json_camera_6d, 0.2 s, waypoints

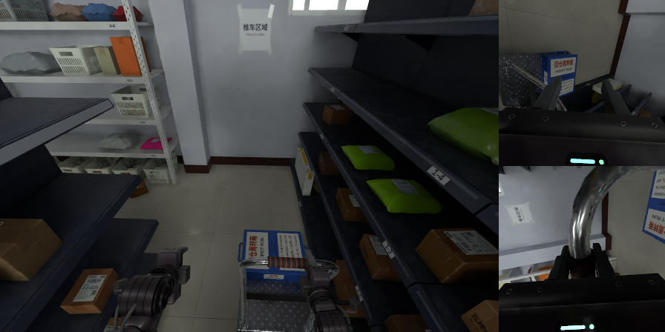R 194 307 665, -1 -39 92, -1 92 39, 32. L -191 277 571, 0 18 98, 0 -98 18, 60. Base. Head 0 34. Camera 1425, 0 -83 -56
{"right": {"position": [0.194, 0.307, 0.665], "rotation": [1.000, 0.008, 0.013, -0.012, 0.921, 0.389], "gripper": 0.032}, "left": {"position": [-0.191, 0.277, 0.571], "rotation": [-1.000, 0.000, -0.001, 0.000, -0.984, 0.176], "gripper": 0.060}, "base": [0.000, 0.000, 0.000], "head": [-0.001, 0.602]}

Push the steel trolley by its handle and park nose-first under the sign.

{"right": {"position": [0.194, 0.306, 0.667], "rotation": [1.000, 0.018, 0.014, -0.022, 0.919, 0.394], "gripper": 0.000}, "left": {"position": [-0.191, 0.277, 0.572], "rotation": [-1.000, 0.000, -0.001, -0.001, -0.984, 0.180], "gripper": 0.060}, "base": [0.025, 0.001, -0.003], "head": [-0.001, 0.604]}
